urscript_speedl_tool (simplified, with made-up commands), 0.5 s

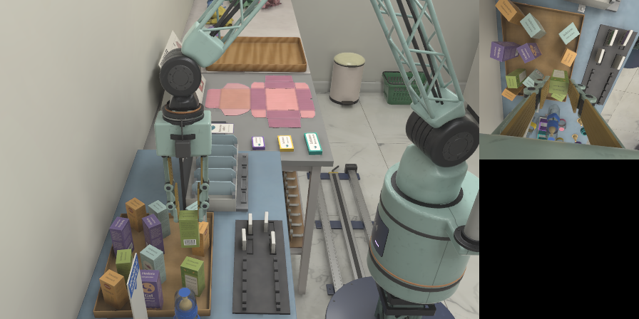R -120 730 852, 0 99 -14, 100 1 4, 44. Camera 914, 0 56 83, 100 0 0

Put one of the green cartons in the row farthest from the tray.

speedl(in_tool([0.195, 0.083, -0.088, 0.11, 0.01, 0.76]), a=5)
rq_move(196)
